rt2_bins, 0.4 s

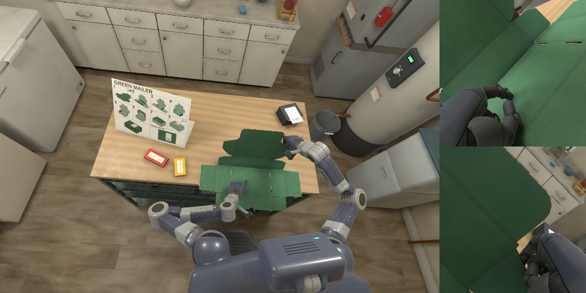R 548 -142 1063, -1 0 -100, 98 21 -1, 27, tips 16 17 107, 16 74 107, 6 43 74, -10 40 66, -21 39 59. L 376 64 871, 21 -10 -97, -90 37 -24, 0, tips 33 -78 94, 29 -114 119, 5 -40 64, -10 -37 59, -22 -38 54. Base. Camera 75 250 1972, 45 -6 -89, 4 -100 9

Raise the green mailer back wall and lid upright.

0 103 122 133 130 119 186 182 128 128 128 128 130 128 128 128 128 128 128 128 128 128 128 128 128 128 128 128 128 255 128 128 128 127 129 129 128 128 128 128 128 128 128 128 128 128 128 128
